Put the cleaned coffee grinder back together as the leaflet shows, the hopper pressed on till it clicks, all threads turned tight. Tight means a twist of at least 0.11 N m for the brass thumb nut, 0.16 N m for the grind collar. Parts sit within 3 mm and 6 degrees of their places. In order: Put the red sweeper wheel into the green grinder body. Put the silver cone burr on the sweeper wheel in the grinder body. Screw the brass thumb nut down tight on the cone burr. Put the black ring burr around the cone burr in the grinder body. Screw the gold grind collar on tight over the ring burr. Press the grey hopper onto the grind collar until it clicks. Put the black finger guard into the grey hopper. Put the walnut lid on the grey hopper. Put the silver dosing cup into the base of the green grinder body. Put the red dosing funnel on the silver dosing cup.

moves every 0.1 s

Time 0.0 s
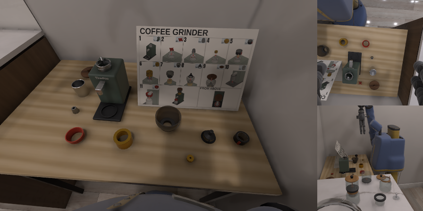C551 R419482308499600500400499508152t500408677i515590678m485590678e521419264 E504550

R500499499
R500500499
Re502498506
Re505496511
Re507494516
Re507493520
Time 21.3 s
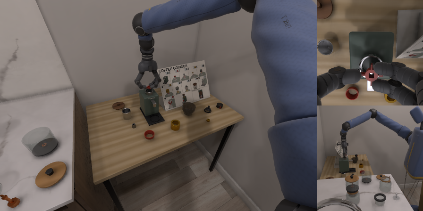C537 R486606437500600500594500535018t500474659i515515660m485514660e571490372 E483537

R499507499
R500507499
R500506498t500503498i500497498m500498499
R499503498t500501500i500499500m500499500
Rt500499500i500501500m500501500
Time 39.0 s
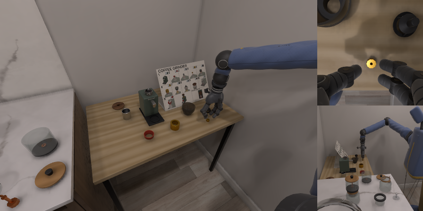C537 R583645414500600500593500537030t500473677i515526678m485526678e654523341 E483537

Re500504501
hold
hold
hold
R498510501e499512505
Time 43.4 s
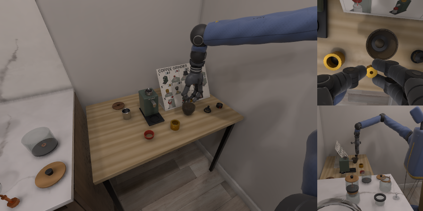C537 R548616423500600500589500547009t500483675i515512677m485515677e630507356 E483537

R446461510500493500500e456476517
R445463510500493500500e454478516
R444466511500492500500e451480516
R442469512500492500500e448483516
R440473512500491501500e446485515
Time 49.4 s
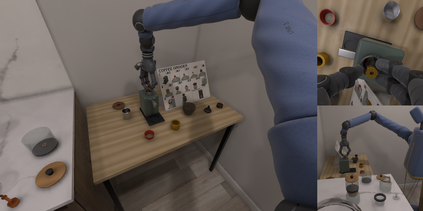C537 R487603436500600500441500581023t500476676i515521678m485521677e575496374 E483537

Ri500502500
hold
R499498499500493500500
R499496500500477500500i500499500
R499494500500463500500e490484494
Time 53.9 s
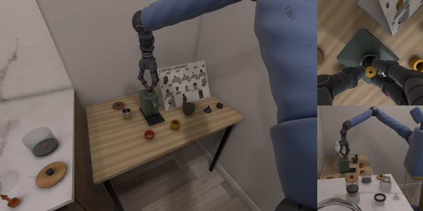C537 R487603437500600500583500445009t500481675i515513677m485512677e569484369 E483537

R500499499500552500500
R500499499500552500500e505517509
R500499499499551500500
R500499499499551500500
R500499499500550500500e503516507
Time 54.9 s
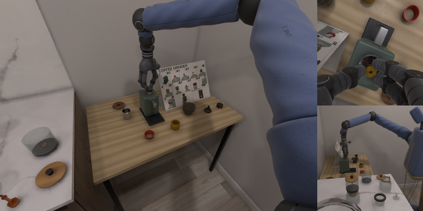C537 R487603437500600500422500437009t500481675i515513677m485512677e576500376 E483537

R499499498500549500500e501512505
R499499498499549500500
R499498498499549500500
R499499498500548500500e500510504
R499499498500546500500e498504502
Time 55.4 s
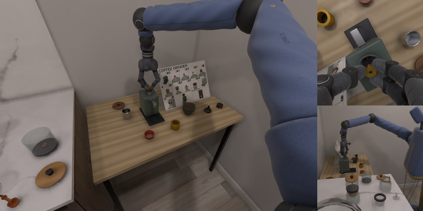C537 R487603436500600500403500522008t500482675i515513677m485512677e577505377 E483537

R499499498500545500500e497498500
R498499498500544500500e493486496
R498499498500538500500t500509496i500493497m500493497e491478492
R499499498500523500500t500502499i500498499m500498499e492483494
R499499498500509500500t500499500i500501500m500501500
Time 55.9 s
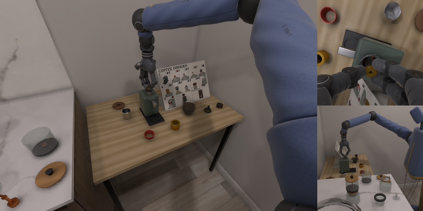C537 R487603437500600500440500580010t500480675i515513677m485513677e575497375 E483537

Rt500498500i500502500m500502500e497498500
Rt500497500i500504500m500503500
Rt500496500i500505500m500504500
Rm500504500
Rt500500499i500502500
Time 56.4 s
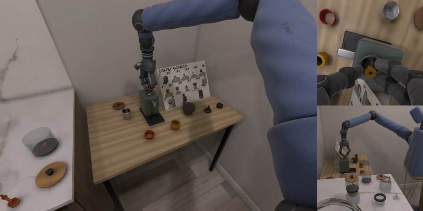C537 R487603436500600500441500580019t500476676i515518677m485517677e575496374 E483537

Rt500501500i500504500m500505500
R499498499500495500500t500501501i500504501e496497499
R500496499500479500500t500499502m500504501e494489495
R500495498500464500500t500499501e493487494
R500497498500455500500e493488495
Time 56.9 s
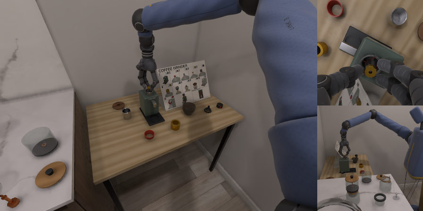C537 R487602436500600500415500553024t500476677i515522678m485522678e572490371 E483537

R500498500501452500500i500501500m500501500
R500499500501450500500e492488495
R499499499500449500500
R499498499500448500500e489487494
R499498499500448500500
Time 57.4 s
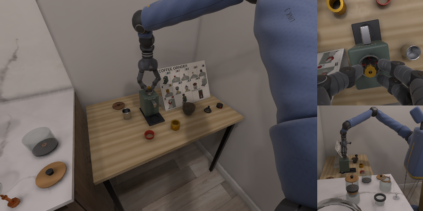C537 R487603437500600500404500472025t500476677i515523678m485523678e569484369 E483537

R499498499500448500500e488486492
R499499498500448500500
R500498499501448500500e487486492
R499499499501448500500
R499498499500449501500e485487492
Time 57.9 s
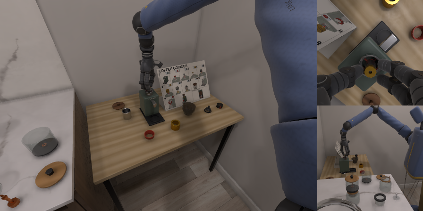C537 R487603437500600500469500405025t500476677i515523678m485523678e563475363 E483537

R499499499500451500500
R499498499501452500500
R499498498500452500500e494498499
R499498498500452501500e500503503
R500499499500453501500e501504503
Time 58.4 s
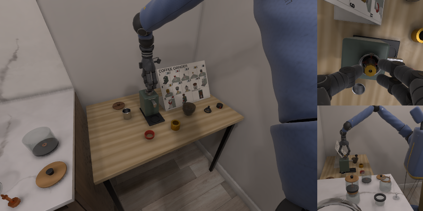C537 R487603437500600500562500422025t500476677i515523678m485523678e558470360 E483537

R500499498500453500500e499504502
R499498498501453500500e498503502
R498498498501453500500e499503503
R499498498500452500500e499504503
R500499498500452500500e499504503
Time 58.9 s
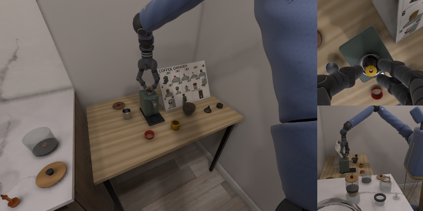C537 R487603437500600500599500490025t500476677i515523678m485523678e558470360 E483537

R500499499500453500500e499503502
R499498498500453500500t500505500i500495500m500495500e499503503
R499498498500452500500e499504503
R500498498500456500500t500505500i500495500m500495500e499503502
R500499499500474500500t500505500i500495500m500494500
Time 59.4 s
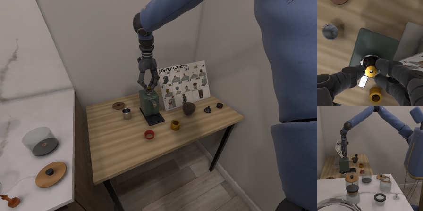C537 R487603436500600500572500569016t500480677i515519678m485519678e558470360 E483537

R499498499500491500500t500501500i500495500m500495500
Rt500499500i500495500m500494500
Rt500501500i500499500m500499500
Rt500509497i500495498m500495498
Rt500516494i500491496m500491496
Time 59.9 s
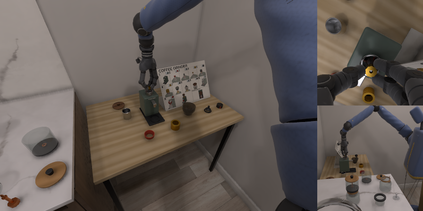C537 R487602436500600500567500574011t500481677i515515678m485514678e558469360 E483537

Rt500520491i500487494m500487494
Rt500518492
R500499499500511500500i500487495e508513509
R500500499500528500500
R500501500500541500500
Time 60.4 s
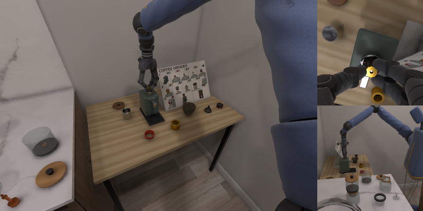C537 R487603436500600500584500554008t500483676i515514678m485513677e561473362 E483537

R499500500500548500500
R499500499500552500500
R500500500500553499500
R500500499500552499500
R500500499500552500500e507518511
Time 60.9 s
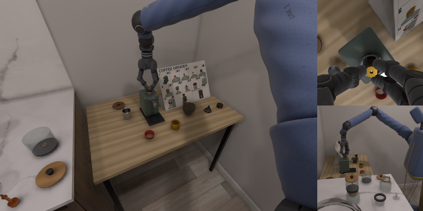C537 R487603437500600500593500463008t500483676i515514678m485513677e568482368 E483537

R500500499500552500500
R500500499500552500500
R500500499499552500500
R500500499499551500500e503518509
R500500498500550499500
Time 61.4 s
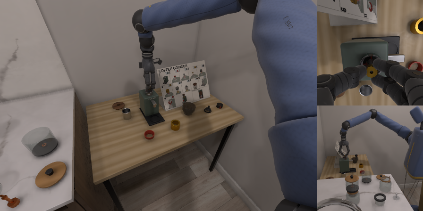C537 R487603437500600500523500403008t500483676i515514678m485513677e572491372 E483537

R500500498500550499500
R500500498500550500500e504517508
R500500498500549500500
R500499498500549500500
R499500498499549500500e501514506
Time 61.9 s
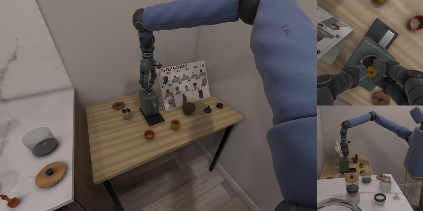C537 R487603437500600500437500423008t500483676i515514678m485513677e576498375 E483537

R499500498499550500500
R499499498500550500500
R499499498500549500500
R499500498500549500500e500512505
R498500498500549500500
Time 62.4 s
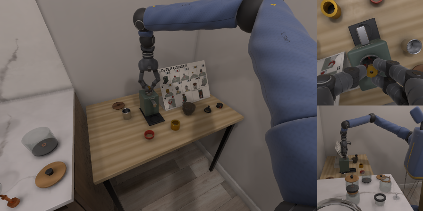C537 R487603437500600500400500504008t500483676i515514678m485513677e577504377 E483537

R498499498500547500500e498506503
R498500499500545500500e497503502
R498500499500543500500e496493498
R498500499500543500500t500517493i500488495m500489496e492481494
R498500499500533500500t500508497i500494498m500495498e490479493
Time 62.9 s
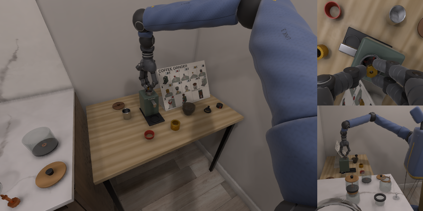C537 R487604436500600500434500575008t500483676i515514678m485513677e576501376 E483537

R498499499500517500500t500499500i500501500m500501500e493486495
Rt500499500i500502500m500502500
R499500499t500498500i500503500m500503500
Rt500497500i500504500m500504500
Rt500495499i500507500m500507500
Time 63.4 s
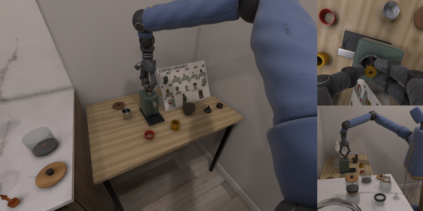C537 R487604436500600500441500580016t500478677i515517678m485517677e575497375 E483537

Rt500495499m500506500
Rt500498500m500505501
hold
hold
R499497499500483500500e493488495
R499496499500465500500
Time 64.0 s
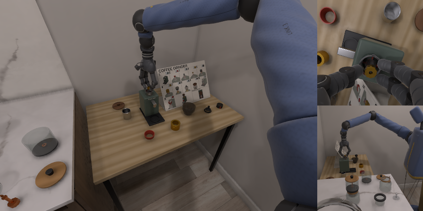C537 R487604436500600500433500574025t500476676i515523678m485522678e574495373 E483537

R499495499501455500500e491485494
R500498499500452500500e492488495
R500498500500450500500
R500499499500449500500e491488494
R500498499501448500500
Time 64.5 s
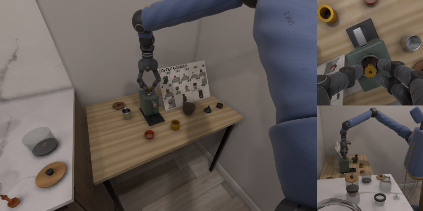C537 R487603437500600500400500495024t500476676i515523678m485522678e570486370 E483537

R499498499501448500500e489486493
R499498499500448500500
R499499498500448500500e487487493
R499499499500448500500
R499498499500448500500e486486492
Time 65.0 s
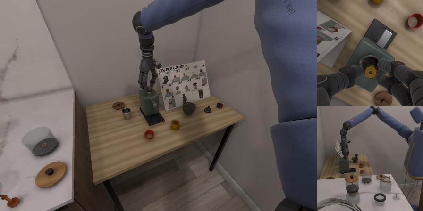C537 R487603437500600500448500415024t500476676i515523678m485522678e564477365 E483537

R499498499500447501500
R499498498501449501500e486486491
R499499498501451500500
R499498499501452500500e491496497
R499498498500453500500e498503503
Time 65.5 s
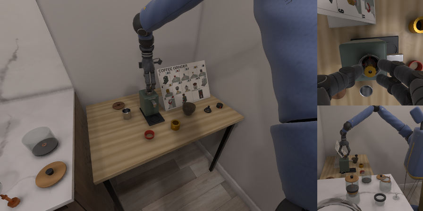C537 R487603437500600500538500407024t500476676i515523678m485522678e558470360 E483537

R500499499500453501500e500504504
R499499499500453500500e499503503
R499498498500453500500e498504503
R498498498500452500500e499503502
R499498498500452500500e499503502
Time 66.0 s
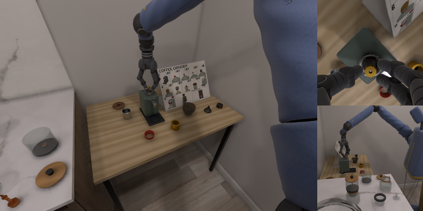C537 R487603437500600500595500470024t500476676i515523678m485522678e558470360 E483537

R499499498500453500500e499503502
R500499498500453500500e500504502
R500498498500453500500t500504500i500497500m500495500e500503502
R500498498500452501500t500505500i500496500e500503502
R499498499500455501500t500505500m500494500e499503502
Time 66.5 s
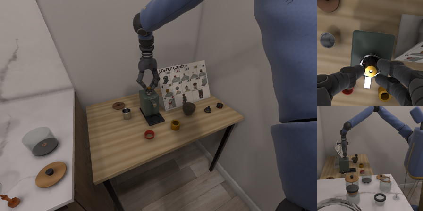C537 R487603436500600500584500555019t500479677i515521678m485519678e558470360 E483537

R499499499500471500500t500505500i500496500m500494500
Rt500499500i500496501m500494500
Rt500499500i500496501m500498500
Ri500495500m500500499
Ri500494500
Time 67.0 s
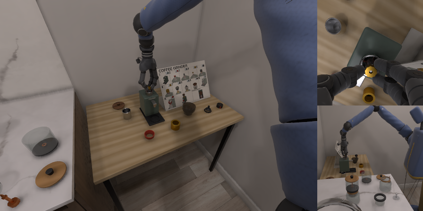C537 R487603437500600500567500574014t500479677i515516679m485515679e558469360 E483537

Rt500507498i500496498m500494498
Rt500512496i500493497m500490497
Rt500510497i500494497m500491498
R499498498t500511496i500492497m500492498
Rt500512495i500491496m500490497
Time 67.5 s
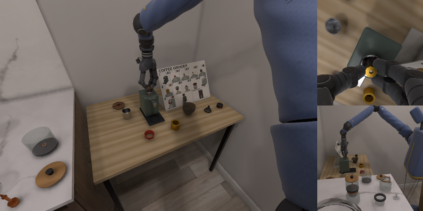C537 R487603437500600500567500574010t500481677i515514678m485513678e558469360 E483537

Rt500513495i500490496m500490496
hold
hold
R499499498501516500500e511516512
R499501498501534500500
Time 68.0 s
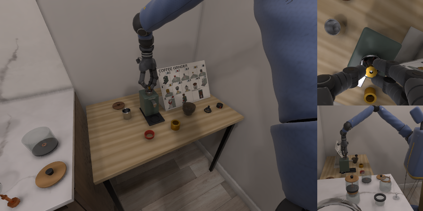C537 R487603437500600500574500568009t500482676i515514678m485513678e560471361 E483537

R499501499500546500500t500512494i500489495m500489495
R499500499499552500500t500514494i500488495m500488495
R499501499500553500500t500516492i500486494m500487494
R499500499500552500500t500517492m500486494e509520512
R499500499500552500500
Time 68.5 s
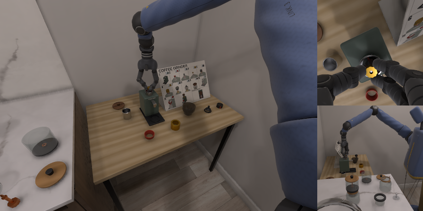C537 R486603437500600500599500483008t500482676i515514678m485512677e567481367 E483537

R499500499500552500500m500487495
R499500499499552500500
R499499498499552500500e505518509
R499500498500552500500
R499499498500551500500
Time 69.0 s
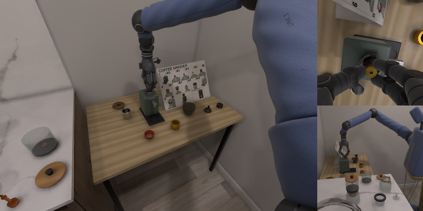C537 R487603437500600500543500409008t500482676i515514677m485512677e572490371 E483537

R499499498500551500500e504517509
R499499498500550500500
R499499498500550500500
R499500498499549500500e501516507
R499499498499549500500
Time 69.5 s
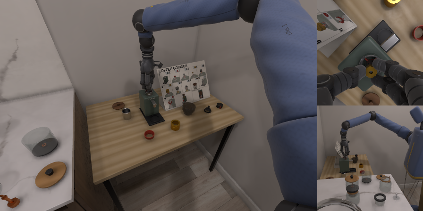C537 R487604437500600500453500412008t500482676i515513677m485512677e575497375 E483537

R498499498500550500500
R499499498500550500500e502514506
R499499498500549500500
R498499498500549500500
R498499498500547500500e496499500
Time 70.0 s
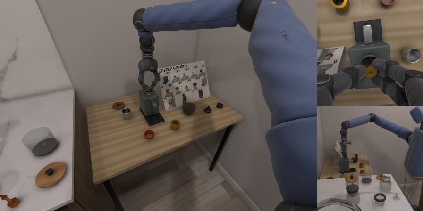C537 R487604437500600500401500483008t500482676i515513677m485512677e577504377 E483537

R498500498499545500500e492485495
R498499498500540500500e490479493
R498499498500534500500e491481493
R499499499500530500500
R499499499500529500500e495495498
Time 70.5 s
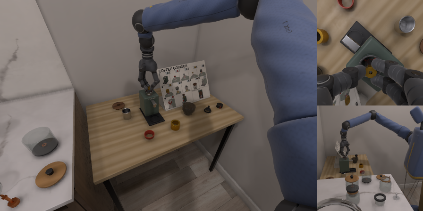C537 R487604437500600500414500551008t500482676i515511677m485512678e574495374 E483537

R499499499500529500500e496495498
R498499499500529500500
R499499499500521500500i500490496
hold
hold
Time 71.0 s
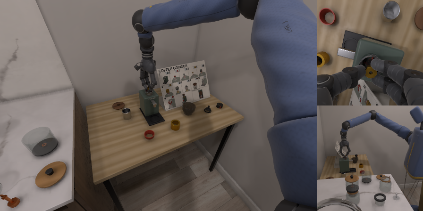C537 R487604436500600500440500580008t500481676i515510677m485514678e574495374 E483537

R499500499500508500500
R499501499500516500500e500506503
R499501500500519500500i500493497m500484494
R499501500500518500500
R500501500500512500500
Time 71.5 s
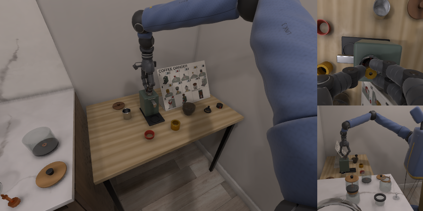C537 R487604436500600500461500592007t500481676i515507676m485515678e574497375 E483537

Rt500519492i500497498m500482493
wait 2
Rt500509497i500499500m500491497
Rt500499500i500499500m500499500
Rt500498500i500501500m500501500
Rt500498500i500503500m500502500
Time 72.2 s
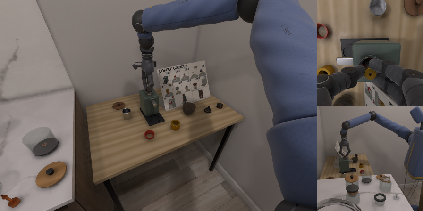C537 R487604436500600500465500594010t500479676i515507675m485516679e575497375 E483537

Rt500497500i500505500m500504500
Rt500495500i500513502m500507500
Rt500494500i500517503m500507499
Rt500498500i500519503m500504499
Rt500501500i500511502m500501500
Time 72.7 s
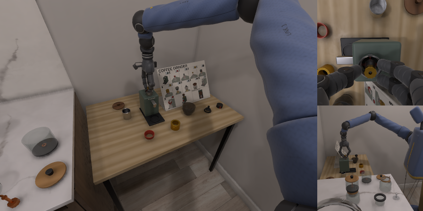C537 R487605437500600500465500594028t500474676i515526678m485523678e575497375 E483537

Ri500502501
Ri500498500
Ri500497500
hold
hold
R499489498e495490496
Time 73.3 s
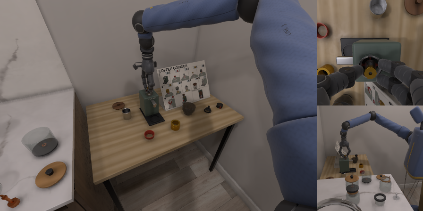C537 R487605436500600500465500594025t500476676i515524678m485523678e575497375 E483537

R501481499t500495500i500504500m500505500e493478490
R509481499500498500500t500487500i500513500m500513500e501482491
R521488501500496500500t500487500i500513500m500513500e513493494
R538494505500493500500e526498494
R551496508500490500500e535500492
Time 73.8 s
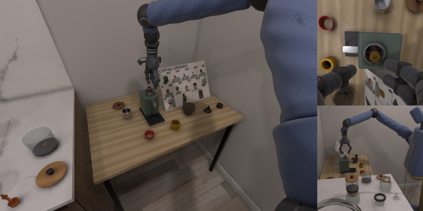C537 R496598438500600500459500591050t500463676i515536678m485535678e580489370 E483537

R559498508500488500500e540500490
R563501507500487500500e540502489
R563503507500487499500e539504489
R563506507500488499500e537506489
R562509508500488499500e535507489
